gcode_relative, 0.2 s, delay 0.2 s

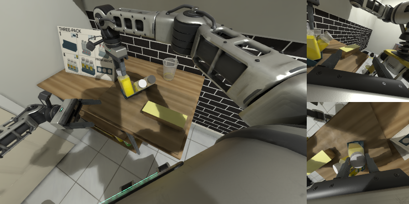R 572 -61 189, -3 2 -100, 94 33 -2, 43. L 400 93 154, -36 -93 -3, -93 36 2, 93. Base. Head -24 52. Camera 108 -30 498, 56 -25 -79, -41 -91 0

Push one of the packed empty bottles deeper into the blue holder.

T1 G91 G1 X0.0 Y0.0 Z0.0 A0.0 B0.0 C0.0 S33.3
T2 G91 G1 X6.5 Y-30.5 Z-7.3 A3.8 B0.9 C11.6 S48.0
